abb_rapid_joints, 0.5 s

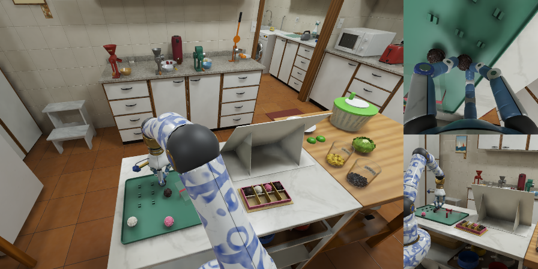R joints -24 36 -6 85 4 59 18, 554 174 40, 0 0 -100, 100 -3 0, 14, tips 0 -34 146, 5 2 147, -5 1 147. Torso joints 493. Base. Camera 24 131 651, 77 -19 -61, -24 -97 0
MoveAbsJ [-23.7,35.8,-6.3,85.2,4.4,59.1,18.1], vmax, fine, tool0;
g_MoveTo 14.1;
Set_thumb [0.0,-34.0,145.9];
Set_index [5.3,2.1,147.3];
Set_middle [-5.3,1.1,146.8];
Set_torso [492.7];
Set_base [0.0,0.0,0.0];

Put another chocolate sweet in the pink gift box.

MoveAbsJ [-22.6,28.5,-6.8,87.2,3.7,64.4,16.8], vmax, fine, tool0;
g_MoveTo 20.8;
Set_thumb [0.0,-20.0,141.8];
Set_index [-15.7,-9.1,131.9];
Set_middle [15.1,-9.2,132.0];
Set_base [0.1,-0.1,0.0];
